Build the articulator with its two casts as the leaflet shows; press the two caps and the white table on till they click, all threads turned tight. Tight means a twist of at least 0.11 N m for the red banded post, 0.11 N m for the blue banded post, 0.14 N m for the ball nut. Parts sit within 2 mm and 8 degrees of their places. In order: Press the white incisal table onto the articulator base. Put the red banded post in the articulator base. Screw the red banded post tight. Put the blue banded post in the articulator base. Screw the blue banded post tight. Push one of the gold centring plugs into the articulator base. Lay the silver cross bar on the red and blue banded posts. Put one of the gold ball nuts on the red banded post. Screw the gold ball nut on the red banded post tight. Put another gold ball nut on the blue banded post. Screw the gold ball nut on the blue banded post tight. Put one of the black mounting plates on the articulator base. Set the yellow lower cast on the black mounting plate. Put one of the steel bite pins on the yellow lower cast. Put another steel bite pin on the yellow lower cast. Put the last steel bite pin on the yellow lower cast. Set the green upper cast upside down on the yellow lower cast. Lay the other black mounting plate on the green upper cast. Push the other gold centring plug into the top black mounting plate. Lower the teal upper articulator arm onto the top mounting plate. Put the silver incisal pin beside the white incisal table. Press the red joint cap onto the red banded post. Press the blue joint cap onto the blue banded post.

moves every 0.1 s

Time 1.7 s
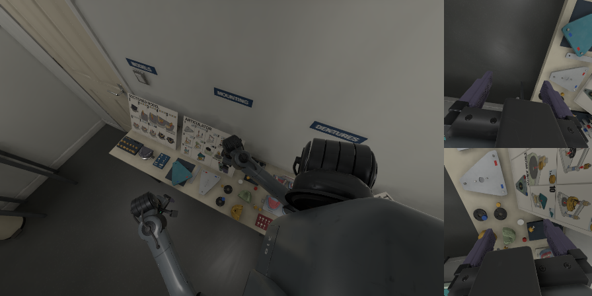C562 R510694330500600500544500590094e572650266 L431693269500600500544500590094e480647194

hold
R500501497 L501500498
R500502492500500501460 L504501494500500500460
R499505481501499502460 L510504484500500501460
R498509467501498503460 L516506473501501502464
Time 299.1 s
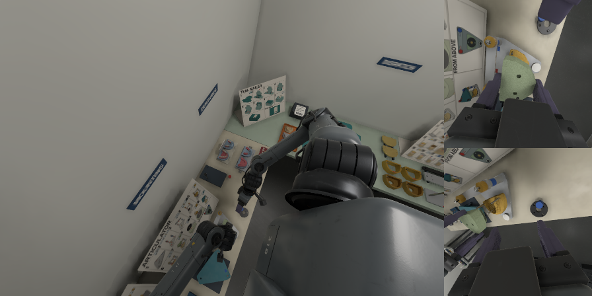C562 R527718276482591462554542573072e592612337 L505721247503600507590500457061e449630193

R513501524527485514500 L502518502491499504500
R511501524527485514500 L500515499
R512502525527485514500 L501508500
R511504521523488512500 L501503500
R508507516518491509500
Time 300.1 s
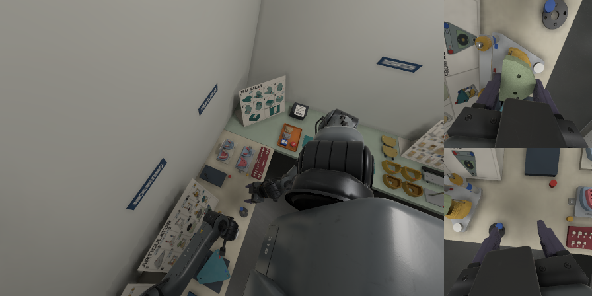C562 R535722292459591507517500599072e603608331 L506727247500600499591500458061e456632198

hold
hold
L500500500
L501502501
L501503501499500500500
L501504500
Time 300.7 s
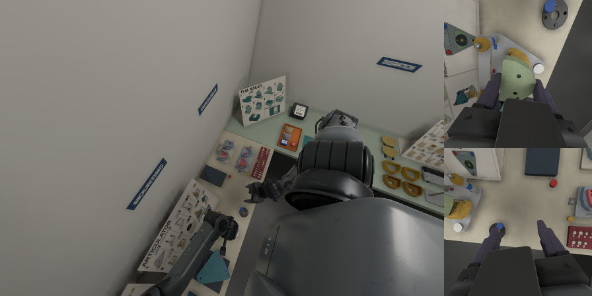C562 R535722292459591507517500598072e603609331 L506728247500600499591500458061e456632199

L500505500
L500506500
L500505500
hold
L500501500
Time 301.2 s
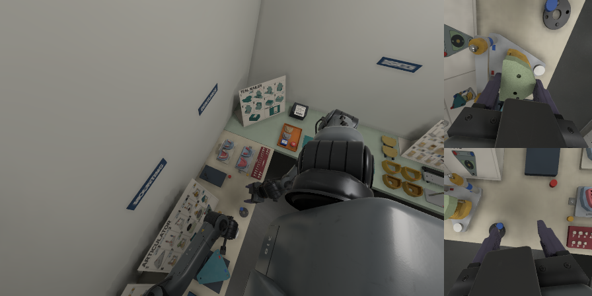C562 R535722292459591507517500598072e603609331 L506731247500600498591500458061e457633199

hold
L500500500
hold
hold
hold
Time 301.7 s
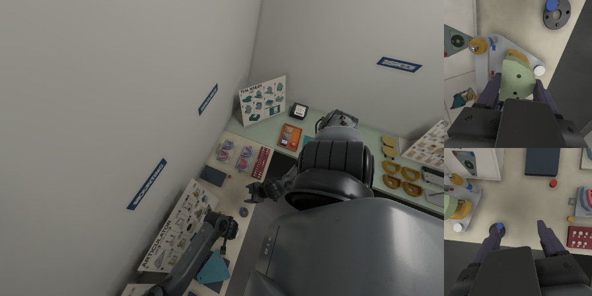C562 R535722292459591507517500598072e603609331 L506731248500600499591500458061e457633199

L500500500500501500511
hold
hold
hold
hold
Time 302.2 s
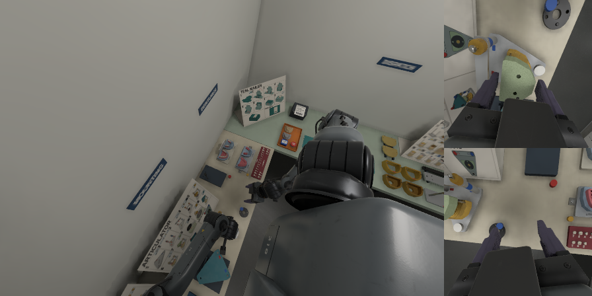C562 R535722292459591507517500598072e603609331 L506731248500600499590500457072e457633199

hold
L500499500
R500498500 L500497500
R499497500 L500495500
L500496500e506510487
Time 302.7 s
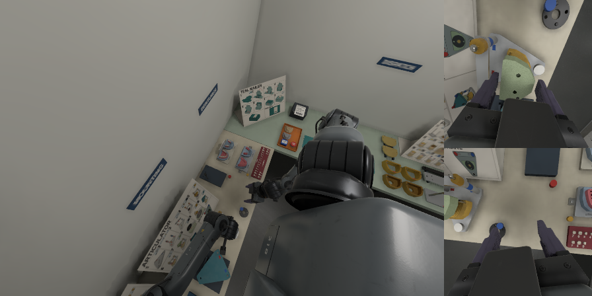C562 R535721292459591507517500598072e603608331 L506730248500600499590500457072e457633199

R500499500 Le514521475
Le520524471
Le523523472
Le525520473
Le526518475
